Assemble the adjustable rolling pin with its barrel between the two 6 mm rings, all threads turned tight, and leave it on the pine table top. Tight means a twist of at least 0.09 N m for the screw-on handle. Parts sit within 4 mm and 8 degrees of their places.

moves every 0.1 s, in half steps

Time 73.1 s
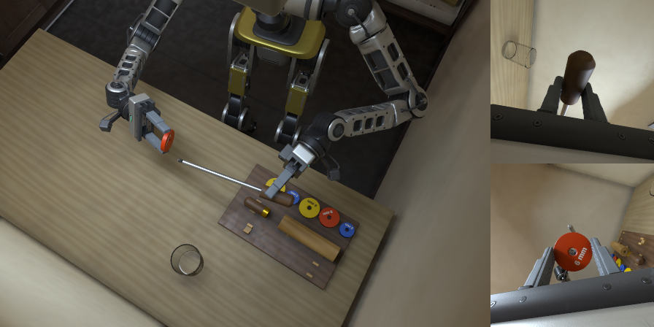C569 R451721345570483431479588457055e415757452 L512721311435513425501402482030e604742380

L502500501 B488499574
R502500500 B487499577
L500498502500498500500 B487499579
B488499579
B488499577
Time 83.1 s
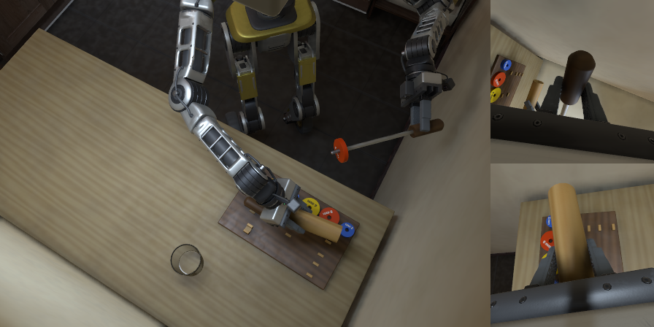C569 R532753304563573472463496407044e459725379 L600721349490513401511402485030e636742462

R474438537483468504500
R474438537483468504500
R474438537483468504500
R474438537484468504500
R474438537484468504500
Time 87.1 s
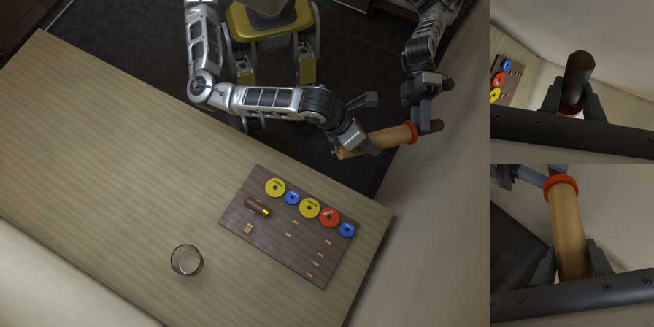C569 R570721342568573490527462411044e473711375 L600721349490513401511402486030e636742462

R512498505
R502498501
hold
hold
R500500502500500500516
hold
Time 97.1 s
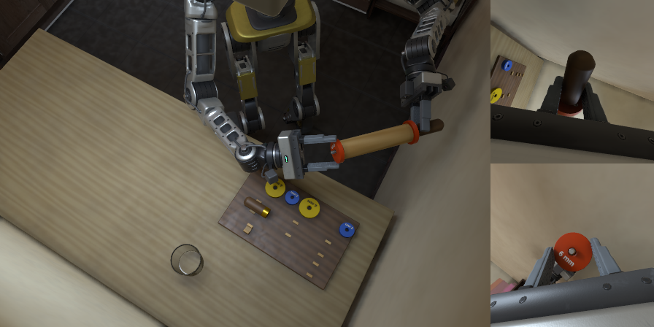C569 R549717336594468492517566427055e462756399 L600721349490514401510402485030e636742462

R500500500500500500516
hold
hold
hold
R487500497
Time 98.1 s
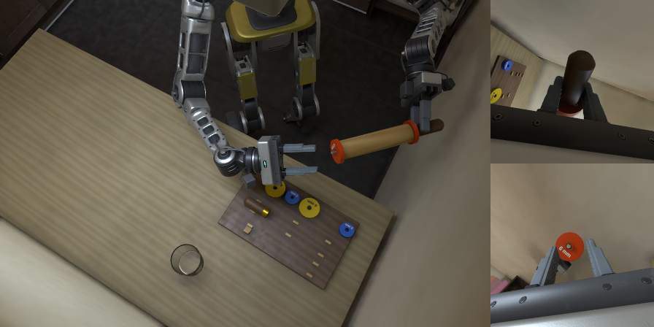C569 R537719333596473491511565425043e452754399 L600721349490514401510402485030e636742462

R462552489488508532500e457490503
R464554489486508533500
R464554489486510533500
R464554489486510535500
R464554489486510535500
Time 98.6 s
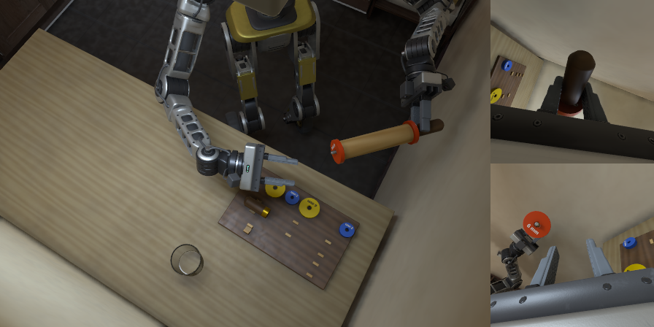C569 R525735329598505483483553417043e440751401 L600721349491514401510402485030e636742462

R464552487486510535500
R462554487486510535500
R462554487486508535500
R462552487486508533500
R462550487486510533500
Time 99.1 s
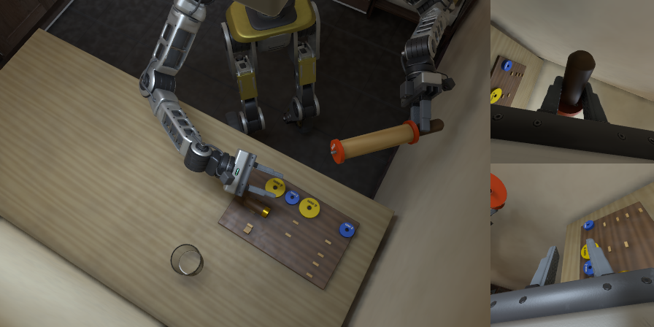C569 R516748325592530473464535414043e431746402 L600721349491514401510402485030e636742462

R460554488486510535500
R460552488486510535500
R460556488488510532500
R460560488488510532500
R469558491490506525500
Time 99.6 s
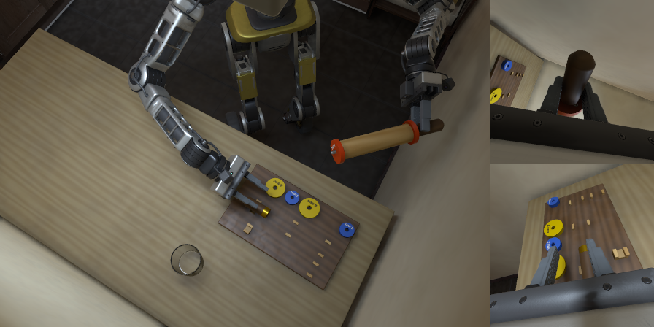C569 R504765321573554459447507415043e424742404 L600721349491514401510402485030e636742462

R482552494493504514500
R491538498498502507500
R498516500
hold
hold
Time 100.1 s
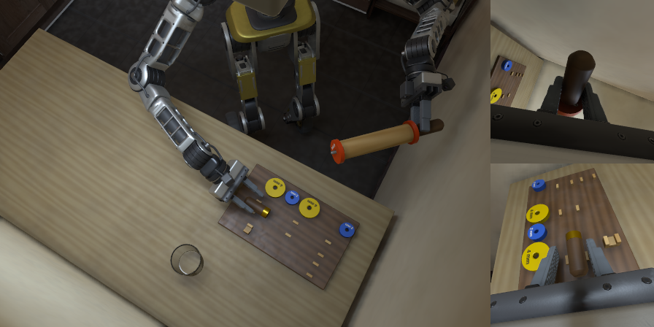C569 R501773321569558456446500416043e424743405 L600721349491514401510402485030e636742462

R510516491
R519534485
R521538486
R514532490
R507518496
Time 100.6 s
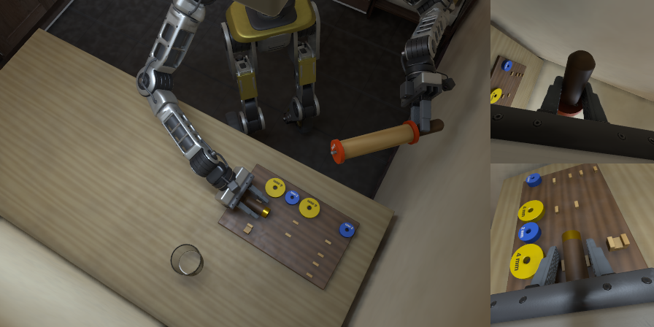C569 R505780318569558456446500416043e430747404 L600721349491514401510402485030e636742462

R504506499
hold
R498500500500500500460
R498500500500500500460
R498500500500500500460
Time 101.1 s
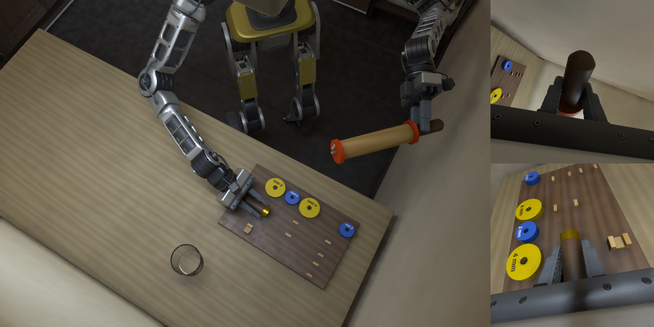C569 R505781318569558456446501416029e430747404 L600721349491514401510402485030e636742462

hold
hold
hold
R500476500
R500450502500498500500
R507426502498494500500
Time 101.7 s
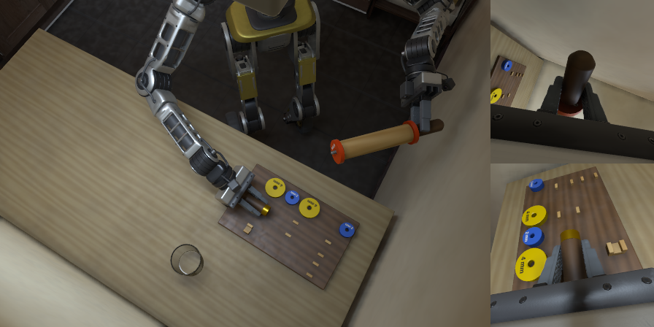C569 R505776318569558456446500416029e429745403 L600721349491514401510402485030e636742462

R516416506494488501500
R528416513490478502500
R538422519488470503500
R543426522486466503500
R543430522486466503500
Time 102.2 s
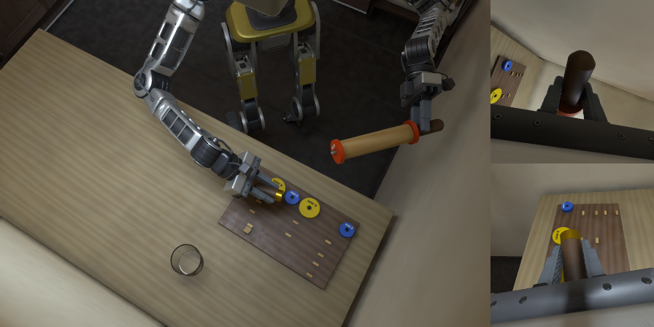C569 R515753322577556469469490406029e430739397 L600721349491514401510402485030e636742462

R542430520486466503500
R542430520486466503500
R541430523486466503500
R541430523487466505500
R540430521489466505500
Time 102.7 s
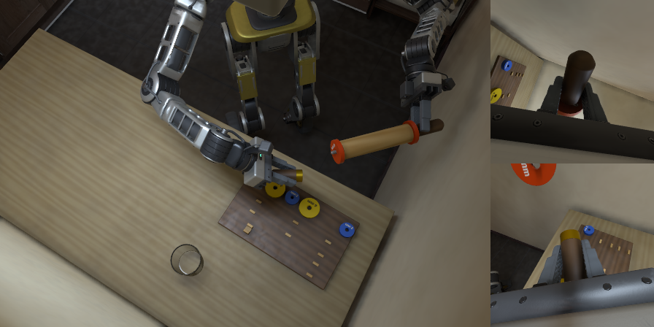C569 R526733328581557488501477403029e438731387 L600721349491514401510402485030e636742462

R540430521488466503500
R538432521486468503500
R538438521486470503500
R540458519492480502500
R536480513496490501500
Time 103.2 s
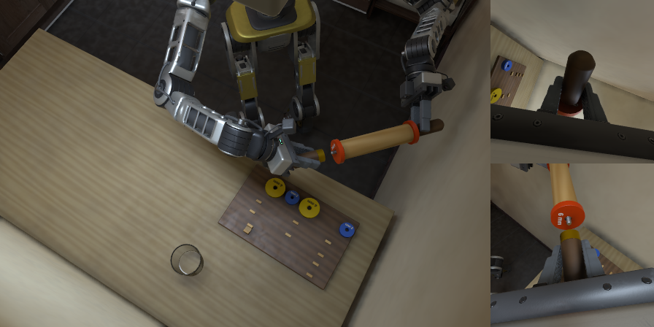C569 R537719333581559503526468409029e450722379 L600721349491514401510402485030e636742462

R520494505
hold
hold
hold
R507500502
R513500503501498498500
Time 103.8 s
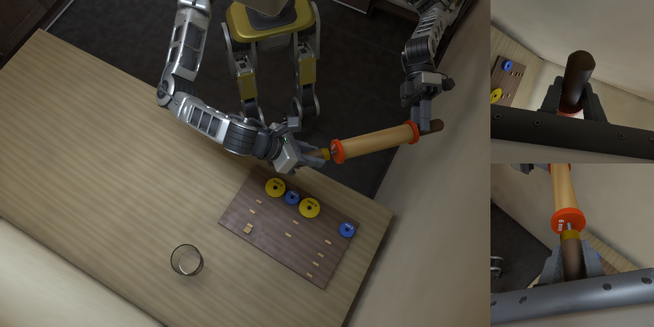C569 R539718334581559503527468409029e452721379 L600721349491514401510402485030e636742462

R513500503
R511500501
hold
R500498502
hold
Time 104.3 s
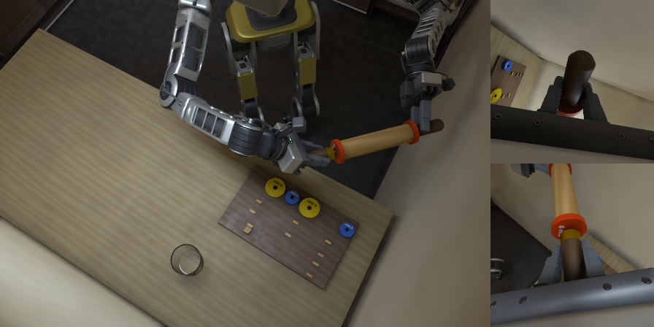C569 R541719334582558504527468409029e453721378 L600721349491514401510402485030e636742462

hold
R507500502
R511500503502500501500
R507500502514502505500
R500498502526502506500
